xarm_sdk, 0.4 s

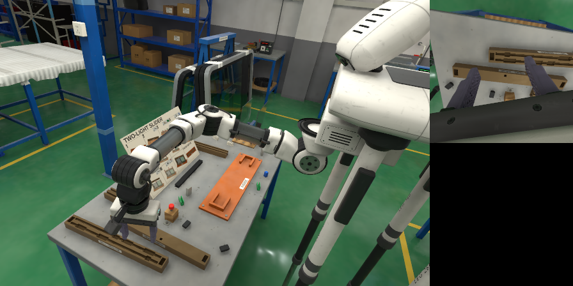R 587 451 227, 0 -1 -100, 93 38 0, 66. Base. Camera 257 760 804, 34 -78 -53, -89 -45 9
arm.set_servo_cartesian([586.7, 450.8, 226.7, 179.9, 0.5, 112.2])
arm.set_gripper_position(509)
base.move(0.0, 0.0, 0.0)

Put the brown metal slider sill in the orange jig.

arm.set_servo_cartesian([637.7, 435.8, 189.4, 179.8, 0.2, 81.6])
base.move(-0.2, -0.1, 0.0)
